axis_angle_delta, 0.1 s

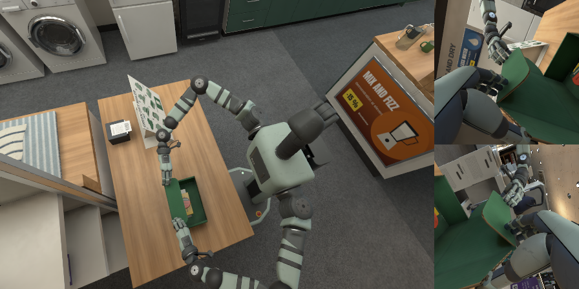R 533 -115 222, 32 44 -84, -7 89 44, 81, tips 11 -9 103, 18 83 106, 4 87 105, -11 85 102. L 529 134 222, 31 -44 -84, 7 90 -44, 81, tips 10 8 103, 18 -85 105, 3 -86 105, -10 -85 102. Base. Camera 466 184 1197, -21 -37 -91, -94 32 9

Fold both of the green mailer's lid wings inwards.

right position: -0.5 1.4 -0.5; rotation: -0.02 0.63 -0.77 7.7; gripper: 6.5; thumb: 0.3 0.4 0.1; index: 0.0 -0.1 0.0; middle: 0.0 -0.6 0.1; ring: 0.0 0.0 0.0
left position: -0.5 -1.4 -0.3; rotation: -0.07 0.56 0.83 7.6; gripper: 6.8; thumb: 0.3 -0.3 0.1; index: 0.0 -0.1 0.0; middle: 0.0 0.2 0.1; ring: 0.0 0.0 0.0
base: 0.0 0.0 0.0
